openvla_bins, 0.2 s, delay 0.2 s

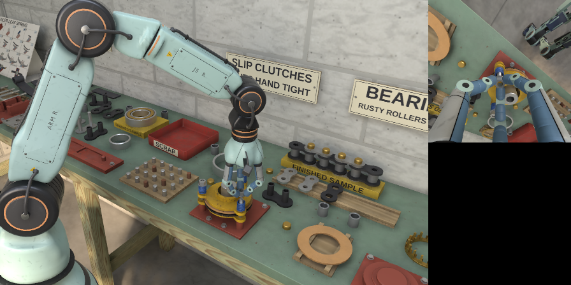R 69 117 959, -1 87 49, -88 -24 41, 12, tips 0 -14 147, 14 6 147, -10 8 145. Base. Camera 707, 0 -87 -49

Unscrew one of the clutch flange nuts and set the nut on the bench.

144 134 117 128 197 167 0 128 129 127 127 128 127 129 127 127 128 128 128
